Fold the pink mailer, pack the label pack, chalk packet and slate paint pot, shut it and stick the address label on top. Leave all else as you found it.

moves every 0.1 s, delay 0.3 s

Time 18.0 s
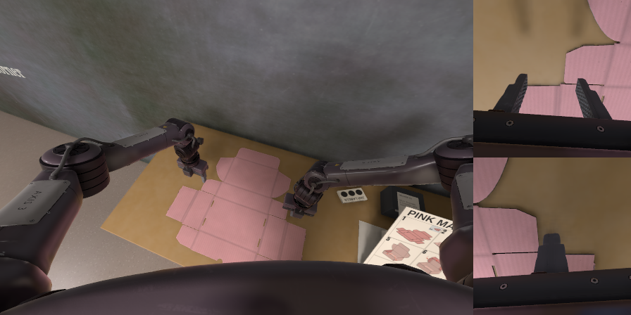C556 R558696314500600500596500471000e604570293 L458687351500600500592500461056e424580296

R499502499 L500507499
L500506498500500499482
L499506498
L499507498
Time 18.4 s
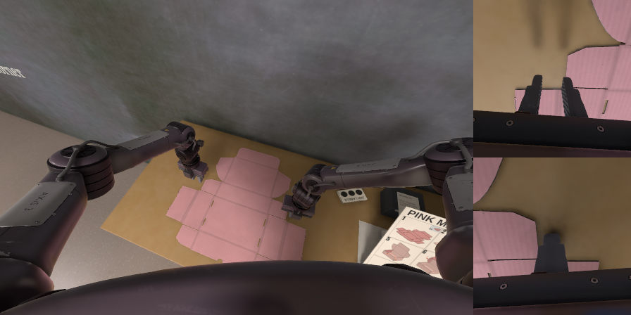C556 R558700314500600500596500471000e602573293 L458690351500600500592500461018e427582296

L500508498
L500509498
L500509498
L500509498
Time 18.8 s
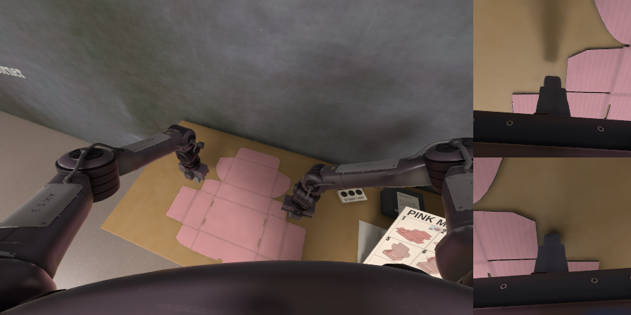C555 R558700314500600500596500471000e602573294 L458694351500600500592499461000e429584295

L500509498
L500506498
hold
hold
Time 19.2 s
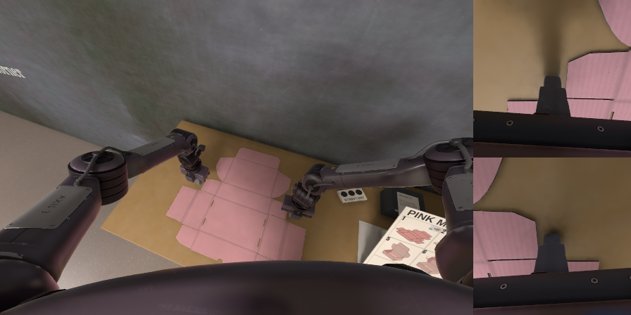C555 R558700314500600500596500471000e602573294 L458698351500600500592499461000e433586295

R498500499 L500500498
R497499500 L502500497
R493499501 L506499496
R490499502501500500500 L510499494501500499500
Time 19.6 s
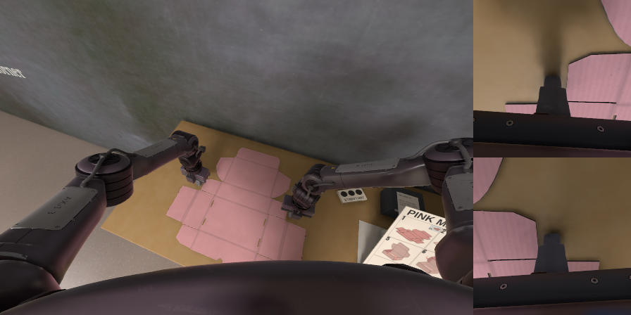C555 R558700314500600500596500471000e602573294 L458700351500600500592500461000e435587295

R493497501506500499500 L508497495506499497500
R497494500513501499500 L502494497511499493500
R496491500517502500500 L502492496513499489500
R495490500518502501500e516501485 L503491496513498487500
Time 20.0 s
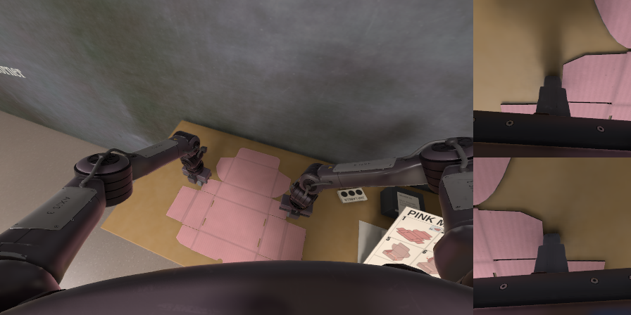C556 R555700315500600501596500471000e601574294 L461700350500600500592500461000e434587294

R495491501518502504500e517503482 L505491497511498485500
R495491501517503507500e517503480 L506491498508498484500
R495490502512503510500e518501478 L506490497503498484500
R494489502507502512500e518500477 L507489497498498486500
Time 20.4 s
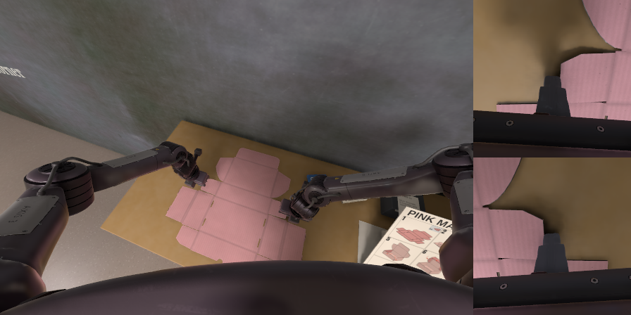C555 R555697315502598522595505469000e607573290 L461697349513597518593495463000e414586288

R494489503505501512500e515500479 L507490497496499488500
R493489503505501511500 L509490497496499489500
R490489505504500509500 L511490496497500491500
R487491505502500506500 L514491495498500494500
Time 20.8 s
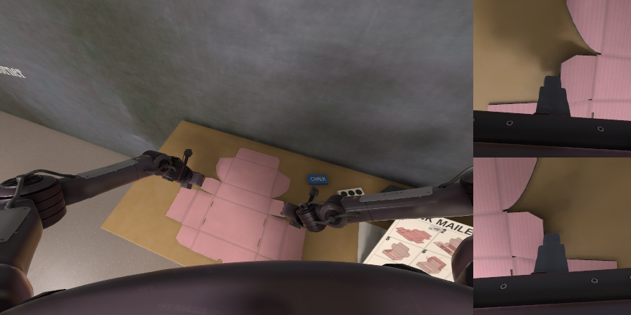C555 R553693316491592539592523467000e615574280 L462693349533591524591476466000e404586282

R486492506500500501500 L515492495499500499500
R485492506499500497500 L515491495501500503500
R483493505498500495500 L516491493502500505500
R480494503498500494500 L517494490502500505500
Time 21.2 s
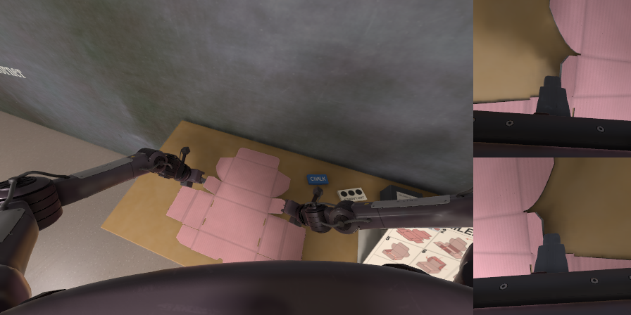C555 R550689318479587544587537468000e618573276 L467689348544587521588464468000e403586281

R480495503498500494500 L518496489502500505500
R480498504499500495500 L518498490502500505500
R480502506 L519502491
R481505506499500499500 L519505492
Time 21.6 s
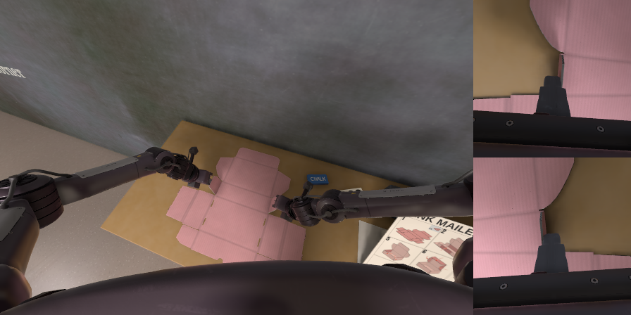C555 R542686320485590542589530467000e613574281 L474686345538590522590470468000e403586281

R483508506 L518509492
R484511505 L515511493
R487512504 L512512494
R491512502 L509512496
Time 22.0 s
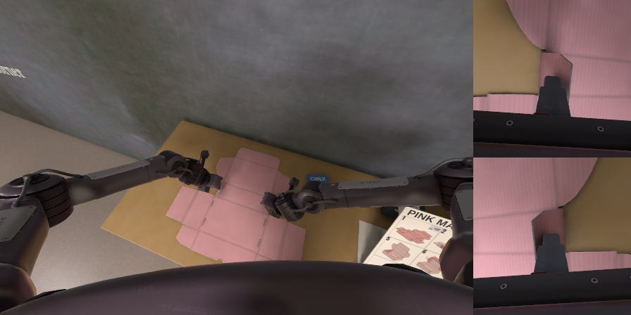C555 R533687323489591540591526467000e606579287 L483687342534591524591474467000e407588283

R494510501e489505506 L506510497
hold
R506486498498499500500 L494486502499501502500
R515468494496499499500 L485468505497501504500
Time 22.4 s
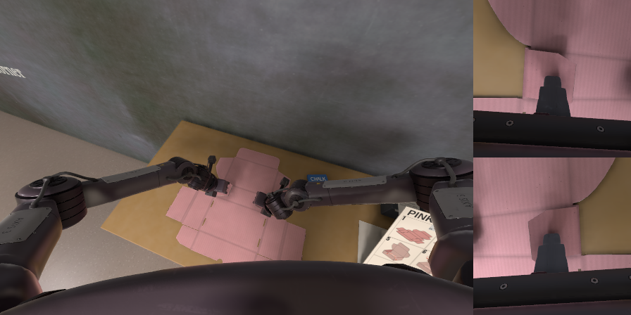C555 R528692325489591540591526467000e600583290 L488692340534591524591474467000e412591283

R520462490494499498500 L478461506497501506500
R523466484493499497500 L473466502496502507500
R526479475492499496500 L464480497495501508500
R526494465490499495500 L457494491495501509500
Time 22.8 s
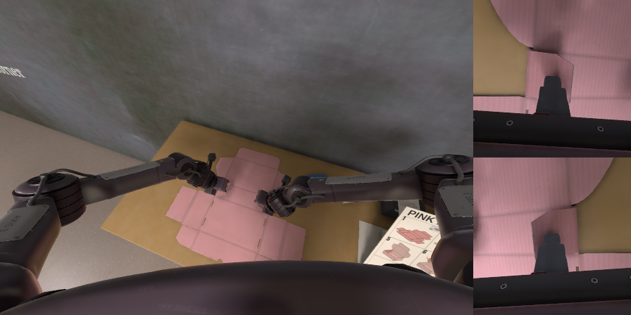C556 R530687324489592537591524467000e603580289 L486687341532592522591476467000e410588284

R521503459490498496500 L457503482496502509500
R513508456491498497500e505499494 L461508475496502508500
R505512454493498497500e499504499 L467512468496502506500
R497514455494498498500 L473514463496502505500
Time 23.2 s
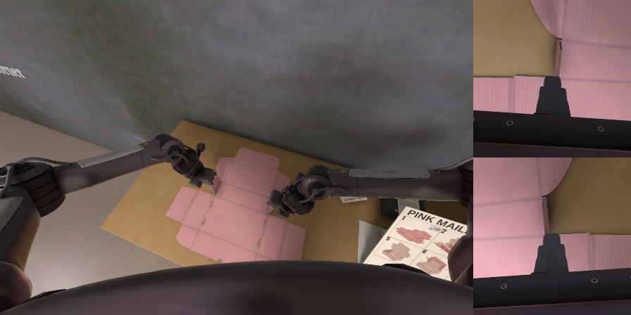C555 R541678314494597525593515466000e612573284 L471678340521597515593485466000e403581285

R494515455494499498500 L475514462496501505500
R494515455494499498500 L476514462496501505500
R494515456495498499500 L477514462497502505500
R494515456495498499500 L477514462497502505500
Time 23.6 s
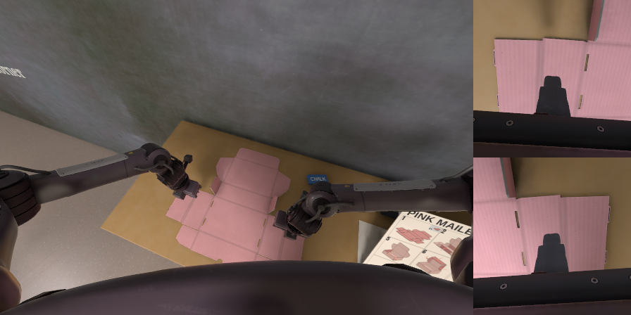C555 R544682297497599515594508467000e613575282 L457682329512599510593492464000e396580279

R494514455494498499500 L476515462496502504500
R494513459494499499500e489515501 L478513465497502504500
R496508474 L487508478498501503500
hold
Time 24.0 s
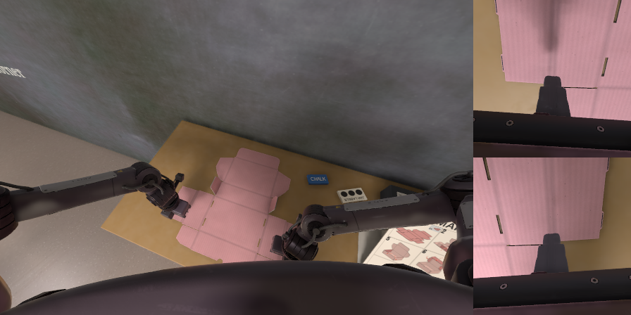C555 R541690275499600505595502469000e610582281 L446689310504600503593498462000e390580272

hold
L501499500
hold
hold
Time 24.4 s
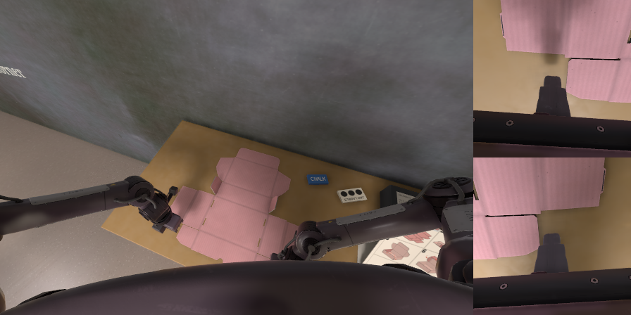C555 R540693264500600500595500470000e607587282 L440693301500600500592500461000e388580269

R501500498500499500500
hold
hold
hold
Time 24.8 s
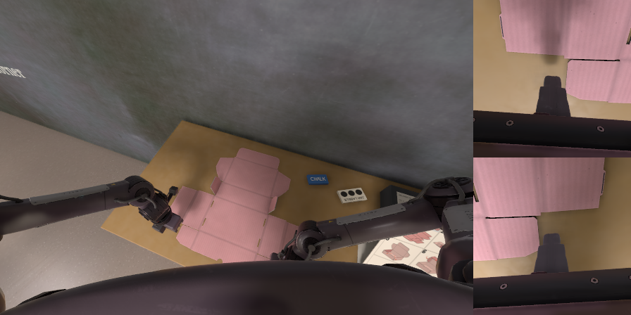C555 R540693264500600500595500470000e607586281 L440693301500600500592500461000e388580268

R500506499 L501506499
R499512499 L502512498
R498514499 L502514497
R497513500 L503513497
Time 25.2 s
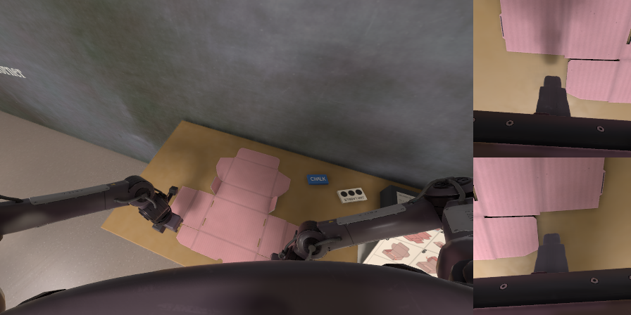C555 R540694264500600500596500471000e607586281 L440694301500600500592500461000e388580269

R494508501 L506508496
R491502502501500500500 L508502495501500499500
R493497502507501499500 L507497497506499496500
R497494500514501498500 L503494498511498493500
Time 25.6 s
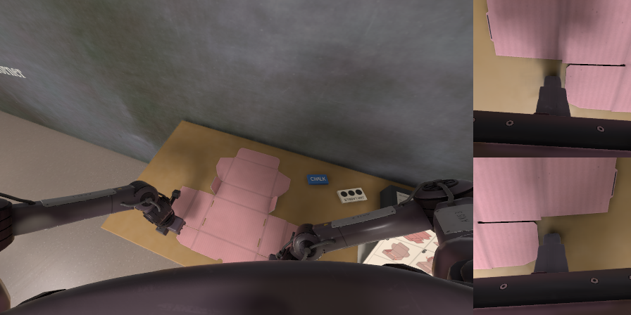C555 R539700264500600500596500471000e604589282 L441700300500600500592500461000e390583269

R496492499517501500500 L503492497513499490500
R496492499517502502500 L503492496512499488500
R496493501513502503500 L504493497509498489500
R497495502509502503500 L505495498506499491500
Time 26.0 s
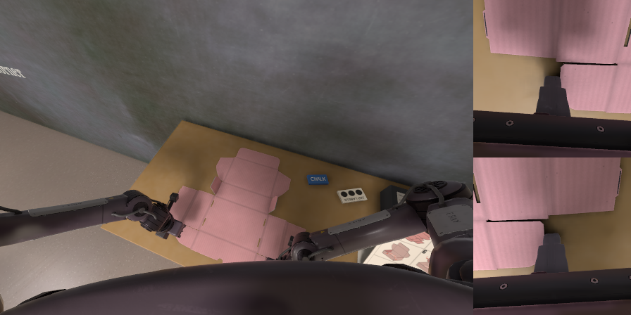C555 R537699264502599513595502470000e602591282 L442699299506599511593498463000e387582264

R495497502507501504500e486501511 L505496499504499492500
R495496501507501504500e497509495 L505496499504499493500
R498494500507501505500e508514480 L506494497503499492500
R500492501507502508500e516514472 L507491495499499489500
